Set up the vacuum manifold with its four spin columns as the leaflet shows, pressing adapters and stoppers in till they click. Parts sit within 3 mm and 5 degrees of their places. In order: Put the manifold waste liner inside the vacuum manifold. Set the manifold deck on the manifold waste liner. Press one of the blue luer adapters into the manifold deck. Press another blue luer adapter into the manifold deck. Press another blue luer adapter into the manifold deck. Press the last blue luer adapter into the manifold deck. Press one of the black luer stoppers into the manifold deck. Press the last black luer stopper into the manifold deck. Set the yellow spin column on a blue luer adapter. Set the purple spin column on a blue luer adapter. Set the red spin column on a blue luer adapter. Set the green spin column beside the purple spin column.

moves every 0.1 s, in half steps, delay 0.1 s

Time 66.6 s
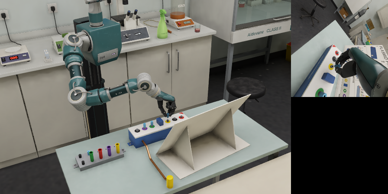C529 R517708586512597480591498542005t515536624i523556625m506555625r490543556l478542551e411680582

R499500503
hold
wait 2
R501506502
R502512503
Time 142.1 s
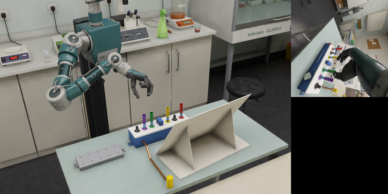C529 R487685597522581445594497534040t515519625i524574626m506574625r490541565l479539560e388675578

hold
hold
hold
hold
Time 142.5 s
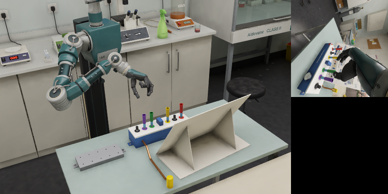C529 R487685597522581445594497534040t515519625i524574626m506574625r490540566l479539560e388675578

hold
hold
hold
hold
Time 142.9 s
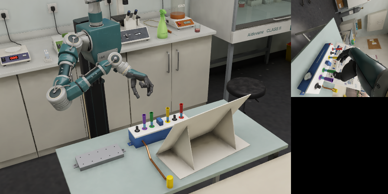C529 R487685597522581445594497534040t515519625i524574626m506574625r490540566l479539560e388675578

done
